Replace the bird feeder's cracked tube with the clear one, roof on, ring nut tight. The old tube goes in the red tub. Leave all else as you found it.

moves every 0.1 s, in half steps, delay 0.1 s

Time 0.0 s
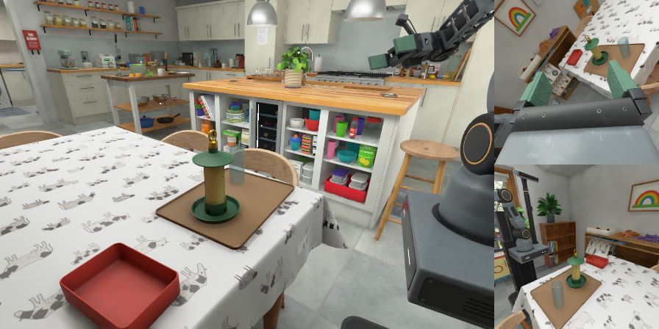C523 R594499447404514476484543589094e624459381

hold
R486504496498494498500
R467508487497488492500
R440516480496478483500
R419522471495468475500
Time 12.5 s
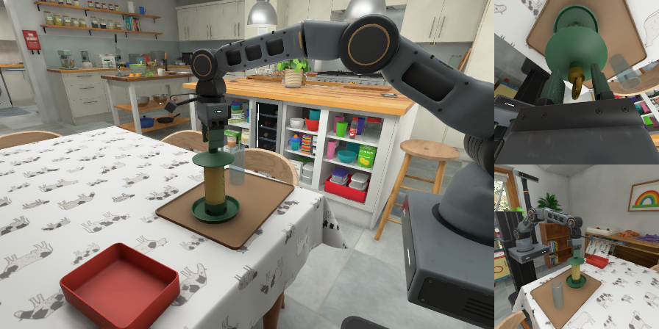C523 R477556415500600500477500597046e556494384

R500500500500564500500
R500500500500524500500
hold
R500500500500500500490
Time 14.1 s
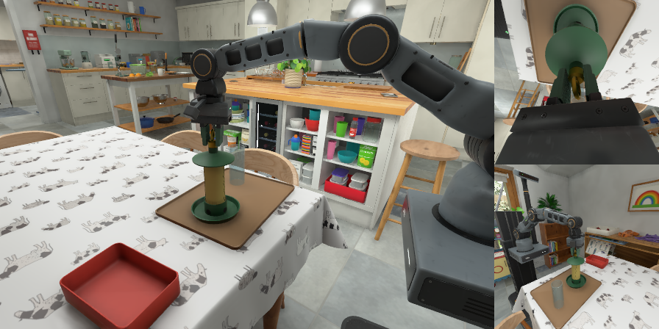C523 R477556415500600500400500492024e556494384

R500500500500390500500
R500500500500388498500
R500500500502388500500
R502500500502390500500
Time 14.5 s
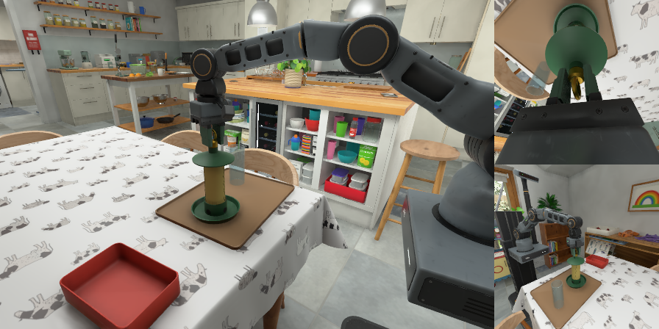C523 R477556415500600500439500421024e556494384

R500500500502390498500
R500500500502388498500
R500500500502388498500
R500500500502388498500
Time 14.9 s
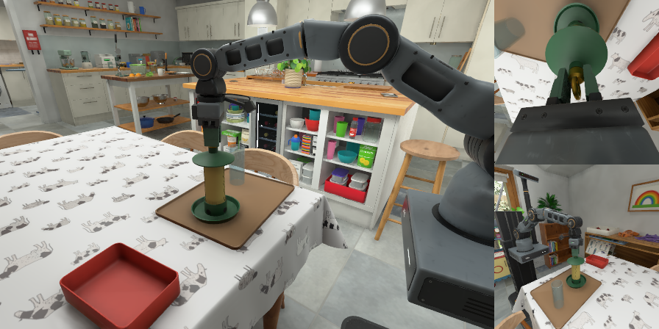C523 R477556415500600500518500402024e556494384

R500500500502388500500
R500498500502390500500
R500498500502390500500
R500498500502388500500
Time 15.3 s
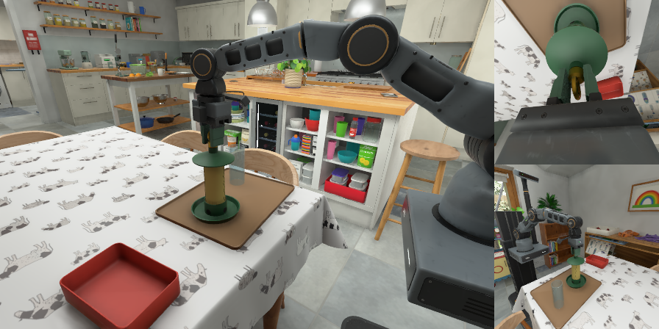C523 R477556415500600499585500447024e556494384

R500498500502388500500
R500498500502390500500
R500498500502390500500
R500498500502388500500
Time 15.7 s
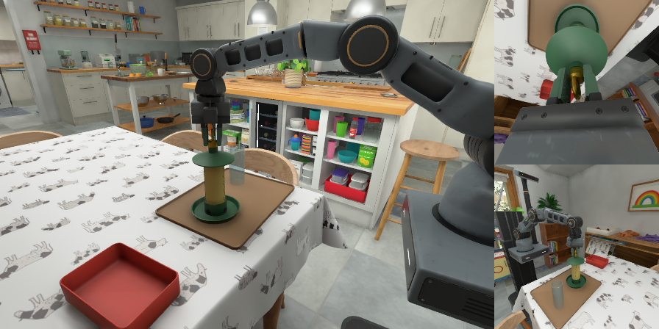C523 R477556415500600500596500528024e556494384

R500498500500388500500
R500498500500396500522
R500498500500436500500
R500498500500478500500
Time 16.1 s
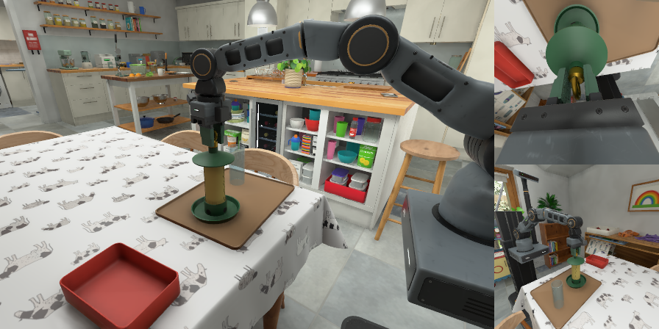C523 R477555415500600500556500583024e556494384

hold
hold
R502502500500500500500
hold
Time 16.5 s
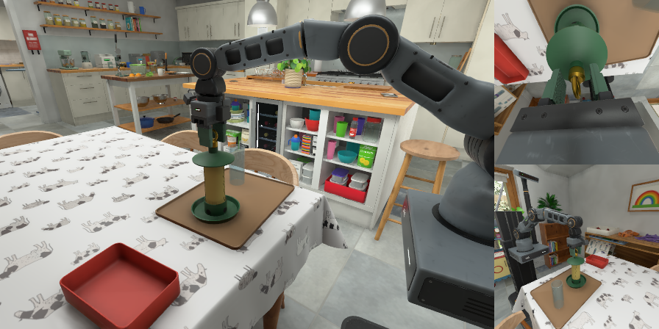C523 R477555415500600500555500584046e556494384

R500500500
hold
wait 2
R500500500500546500500
R500500500500594500500
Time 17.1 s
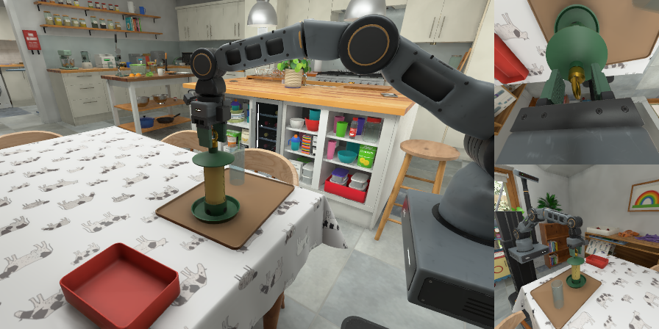C523 R477555415500600500558500581046e556494384

R500500500500610500500
R500500500500610502500
R500500500500610502500
R502498500498612500500
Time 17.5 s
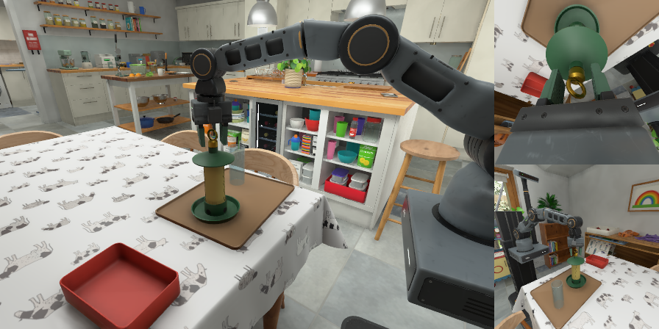C523 R477555415500600500599500513046e556494384

R500500502498612500500
R500500502500612500500
R500500500500610500500
R500500498500610500500
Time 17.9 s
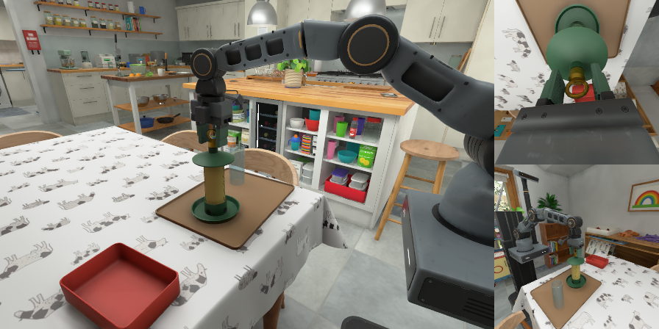C523 R477555415500600500576500435046e556494384

R500500500498612500500
R500500500498612502500
R500500500500610502500
R500500500500610500500
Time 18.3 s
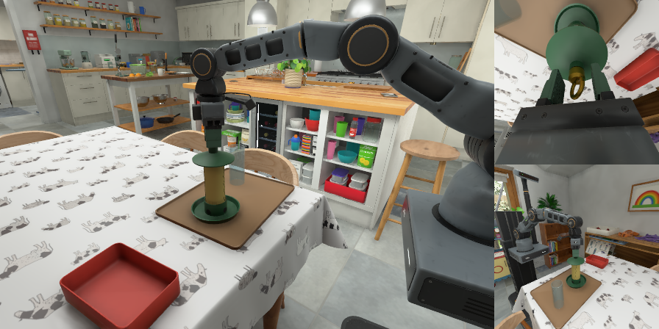C523 R477555415500600500502500400046e556494384

R500500500500612500500
R500500500498612500500
R500498500498610502500
R500500500500610500500
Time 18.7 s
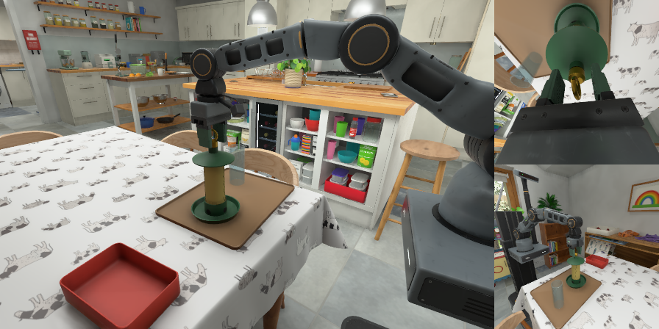C523 R477555415500600500427500431046e556494384

R500500500500612500500
R500500500500612500500
R502500500500610502500
R500500500500610502500
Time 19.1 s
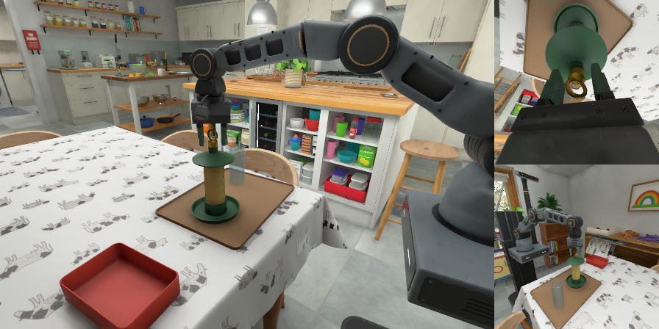C523 R477555415500600500400500508046e556494384

R500500500498612502500
R500500500498612500500
R500500502500610500500
R500500500500610500467
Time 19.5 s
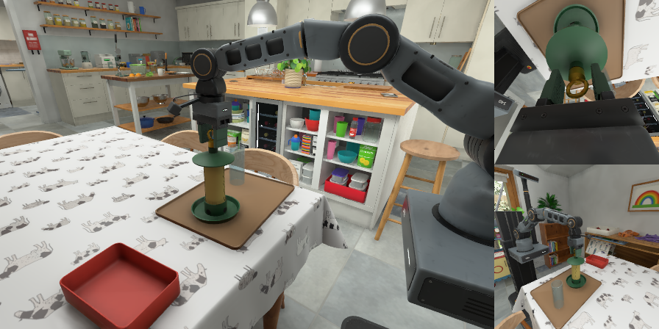C523 R477555415500600500440500580046e556494384

R500500500500612502500
R500500500500604502500
R500498500500564500500
R500500500500522500500
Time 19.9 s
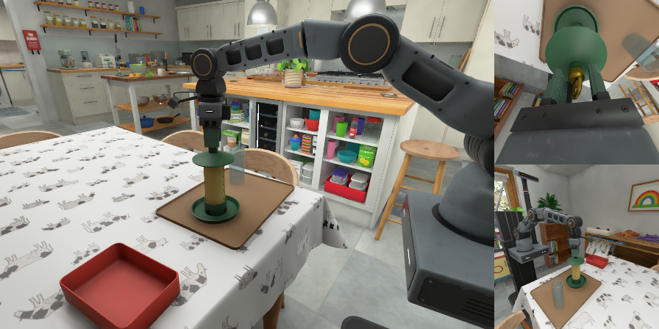C523 R477555415500600500512500599029e556494384

R500500500
R500500500500500500490
R500500500500500500490
R500500500500492500500
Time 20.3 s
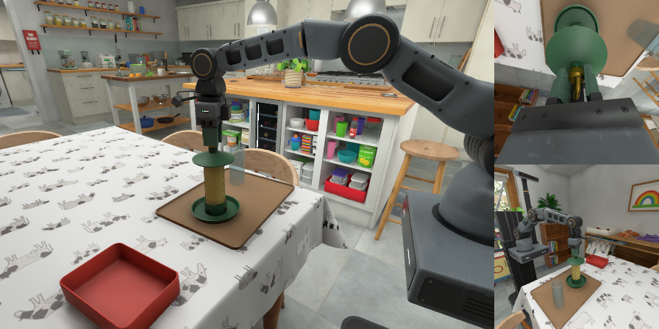C523 R477555415500600500516500599025e556494384

R500500500500454500500
R500500500500412500500
R500500500500392500500
R500500500500388498500
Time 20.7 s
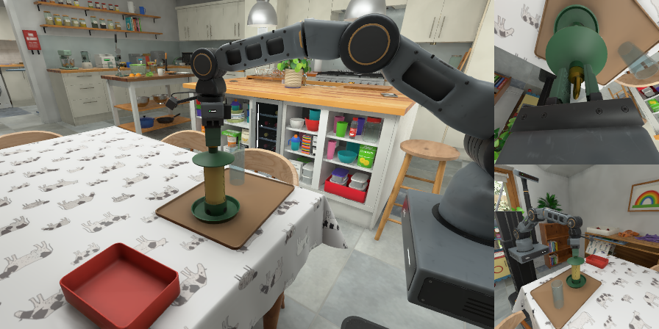C523 R477555415500600500462500593025e556494384

R500500500502388498500
R500500500502390500500
R500500500500390500500
R500500500500388500500
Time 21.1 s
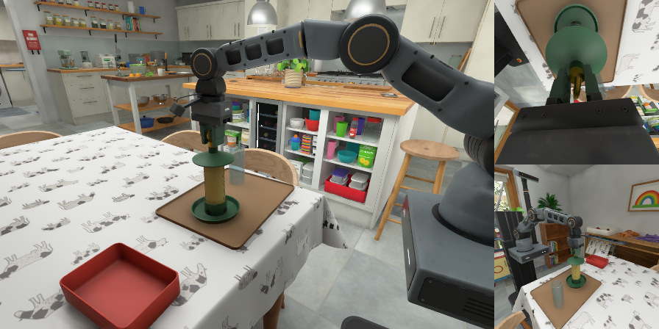C523 R477555415500600500406500534025e556494384

R500500500502388500500
R500500500502388500500
R500500500502388500500
R500500500500390498500
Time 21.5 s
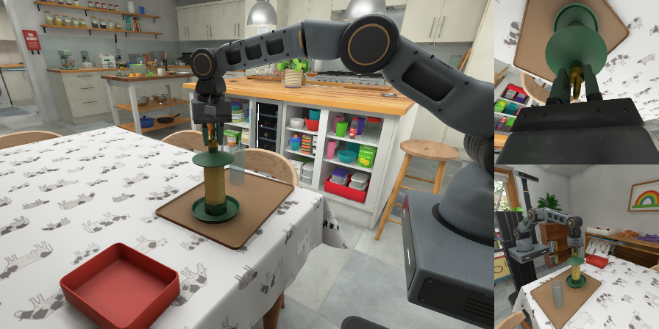C523 R477555415500600500412500453025e556494384

R500500500502390498500
R502500500502388500500
R502500500502388498500
R502500500502388498500
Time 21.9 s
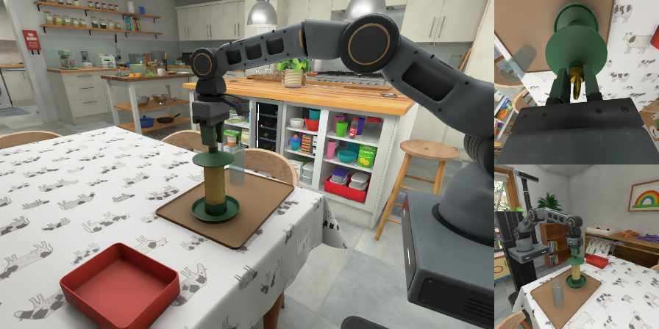C523 R477555415500600500476499403025e556494384

R502500500502388498500
R502500500502390498500
R500500500502390500500
R502498502502388500500
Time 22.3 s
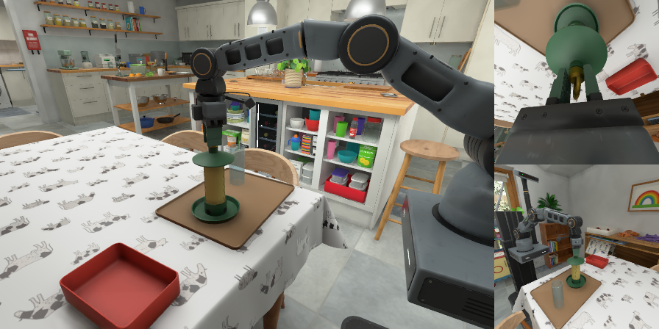C523 R477555415500600499556499417025e556494384

R500500502502388500500
R500498502502390500500
R500498502504390501500
R500498500504388503500
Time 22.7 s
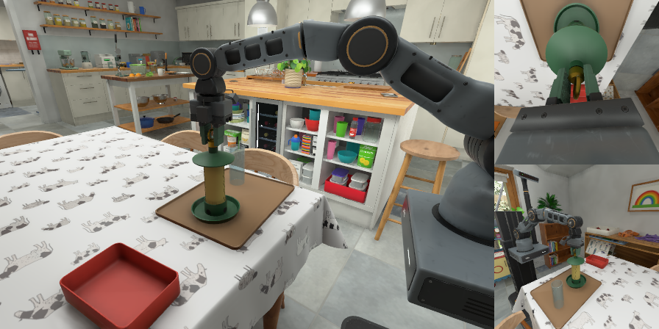C523 R477555415501600500599499486025e556495384

R500498500502388502500
R500498502500390500500
R500498502500390500500
R500498500502396500521
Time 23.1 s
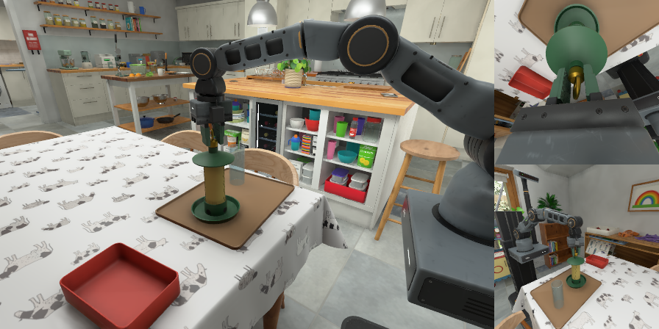C523 R477555415500600500577500564025e556494384

R500498500500434500500
R500498500500476500500
hold
hold
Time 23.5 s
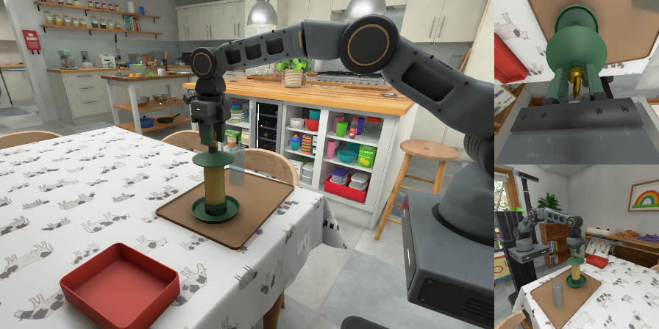C523 R477555415500600500554500584042e556494384

R500502500
hold
hold
hold
R500500500500544500500
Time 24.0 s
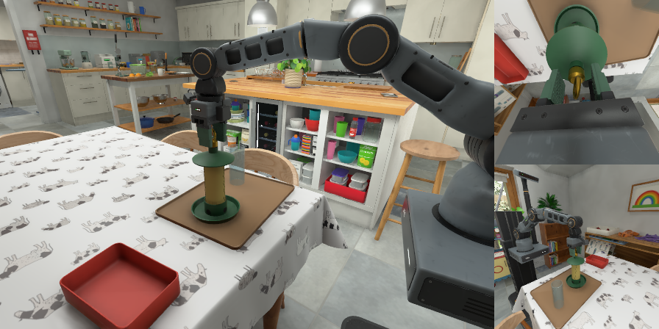C523 R477555415500600500555500584046e556494384

R500500500500586500500
R500500500500600502500
R500500500500602502500
R502500500498604500500
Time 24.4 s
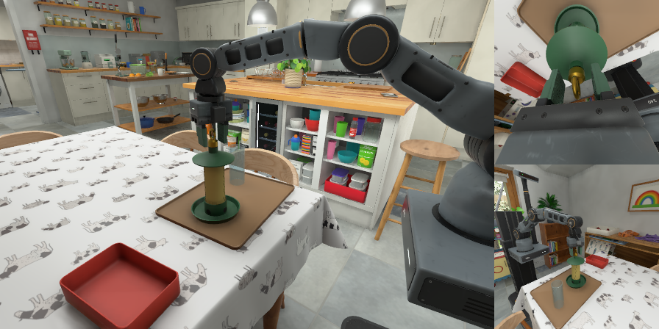C523 R477555415500600500592500538046e556494384

R500500500498602500500
R500500500500602500500
R500500500500602500500
R500500500500602500500
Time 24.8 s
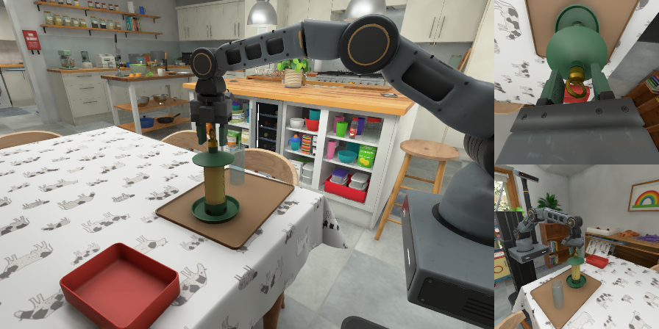C523 R477555415500600500593500462046e556494384

R500500500500602500500
R500500500500602502500
R500500500498604502500
R500500502498602500500
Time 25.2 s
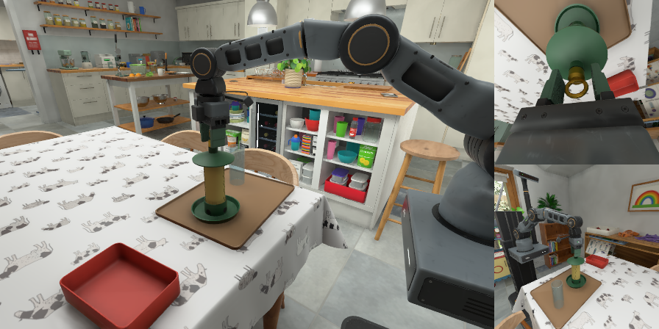C523 R477555415500600500540500408046e556494384

R500500502500602500500
R500500500500602500500
R500500498500602502500
R500500500498602502500
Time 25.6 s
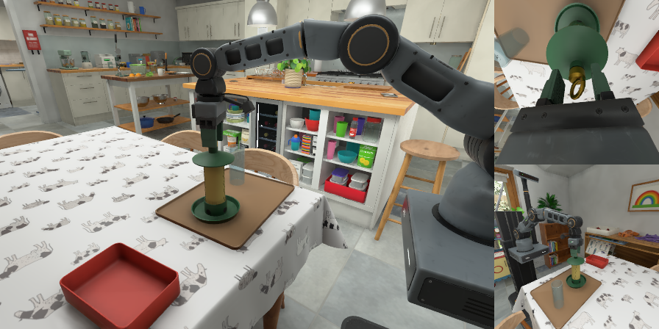C523 R477555415500600500465500406046e556494384

R500500500498602500467
R500500500500604500500
R500500500500596500500
R502498500500560500500
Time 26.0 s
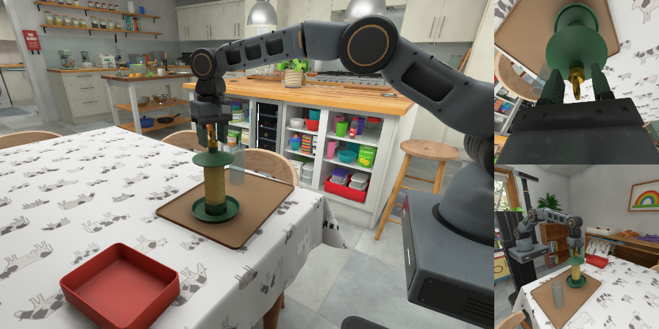C523 R477555415500600500409500458042e556494384

hold
R500500500
R500500500500500500490
R500500500500500500490
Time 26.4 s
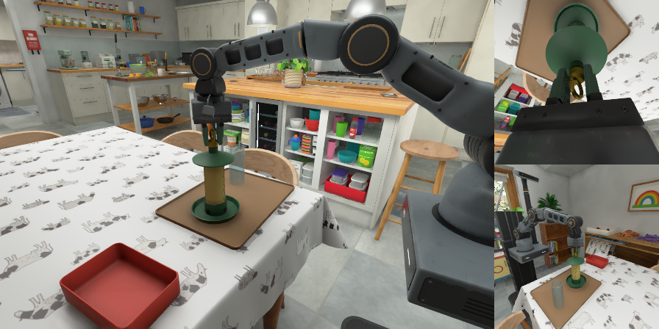C523 R477555415500600500403500474025e556494384

R500500500500492500490
R500500500500456500500
R500500500500418500500
R500500500500400500500
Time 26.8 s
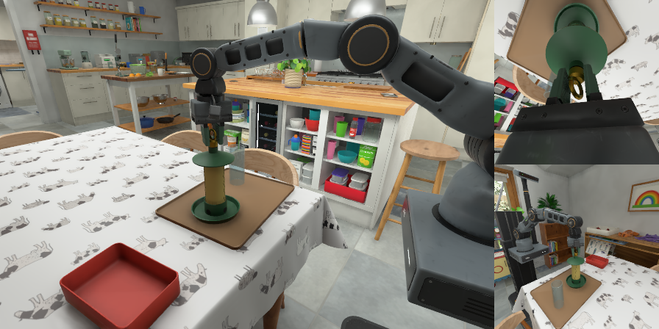C523 R477555415500600500416500445025e556494384

R500500500500398500500
R500500500500398500500
R500500500500398500500
R500500500502398500500
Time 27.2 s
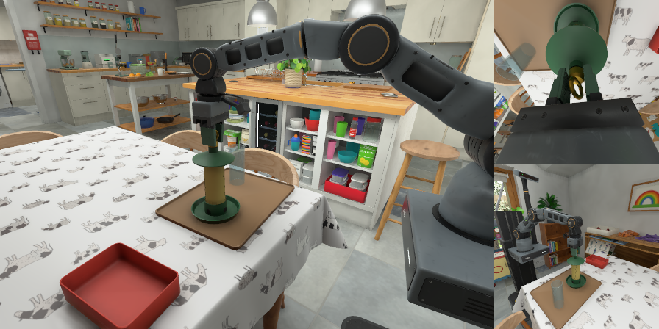C523 R477555415500600500478500402025e556494384

R502500500502398500500
R500500500502396498500
R500500502502396498500
R500500500502398500500
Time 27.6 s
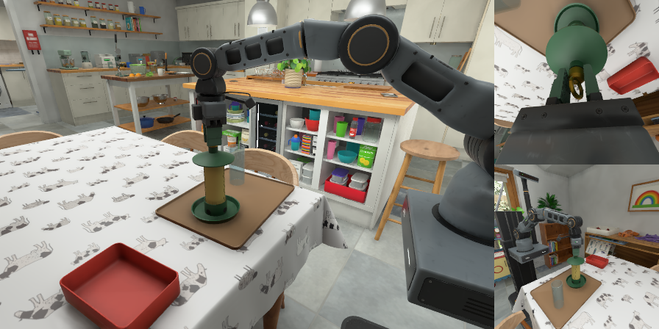C523 R477555415500600500553500415025e556494384

R500500500502398500500
R500500500502398500500
R500500500502396500500
R500500502502396500500
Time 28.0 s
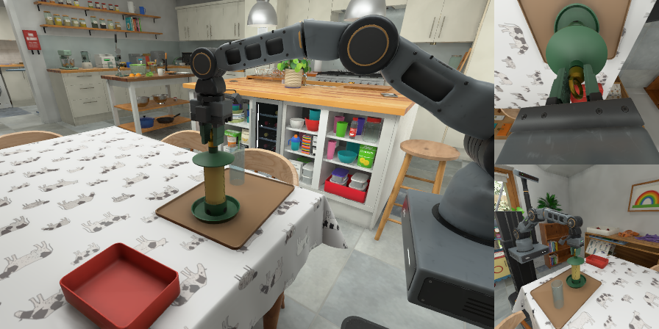C523 R477555415500600500597500476025e556494384

R500500502502398500500
R500500500502398500500
R500500500502398500500
R500500500500398500500
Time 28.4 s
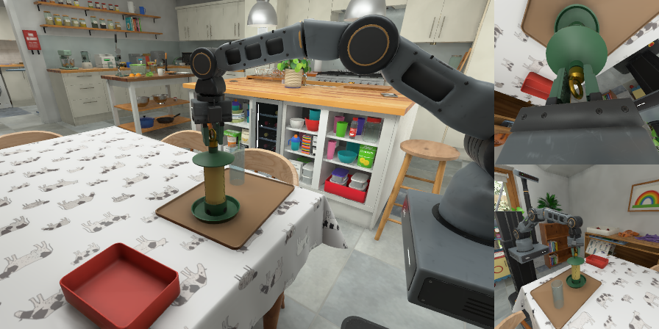C523 R477555415500600500586500551025e556494384

R500500500500404500521
R500500500500440500500
hold
R500500500500496500500
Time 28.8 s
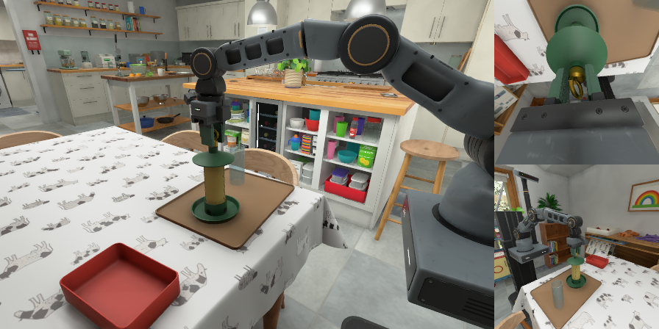C523 R477555415500600500555500584037e556494384

hold
hold
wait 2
R500500500500546500500
R500500500500592500500
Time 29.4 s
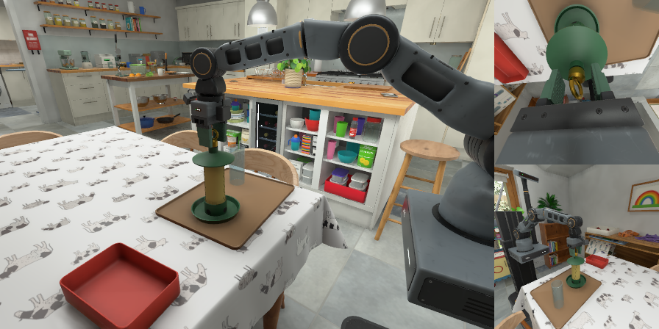C523 R477555415500600500558500582046e556494384

R500500500500608500500
R500500500500610502500
R500500500500610502500
R500498500498608500500
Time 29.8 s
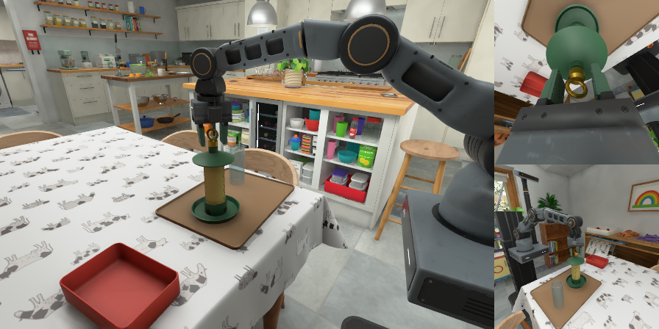C523 R477555415500600500599500514046e556494384

R500500502498608500500
R500500502500610500500
R502500500500610500500
R500500498500608500500
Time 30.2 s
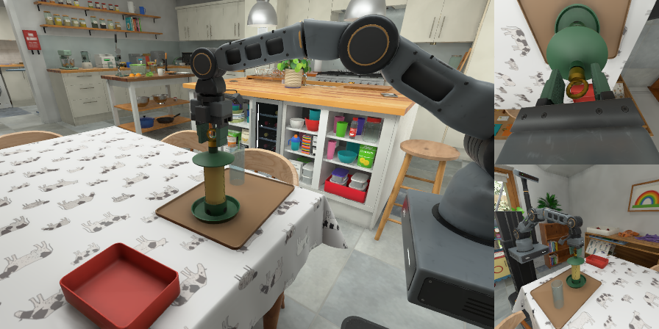C523 R477555415500600500578500437046e556494384

R500500500498608500500
R500500500498608502500
R500500500500610502500
R500500500500610500500
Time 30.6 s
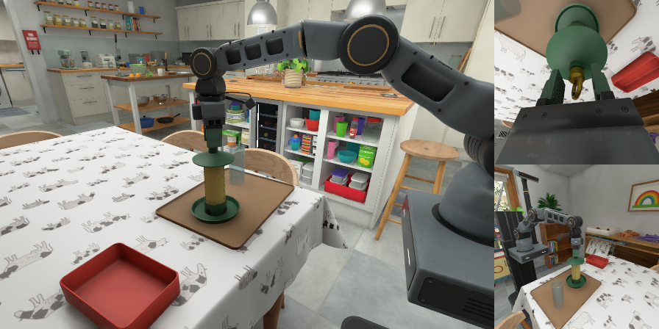C523 R477555415500600500507500400046e556494384

R500500500498608500500
R500500500498608500500
R502498500500608500500
R500500500500608500500
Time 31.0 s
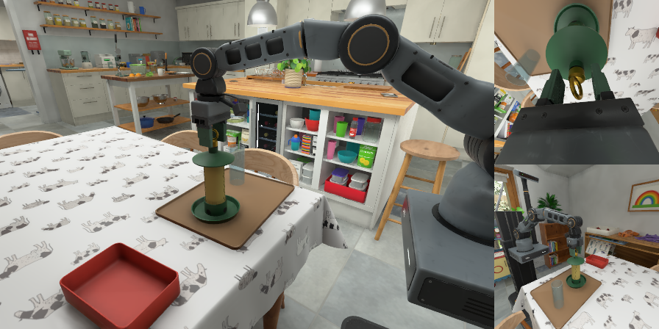C523 R477555415500600500432500427046e556494384

R500500500500610502500
R500500500500610502500
R500500500498608500500
R500500500498608500500
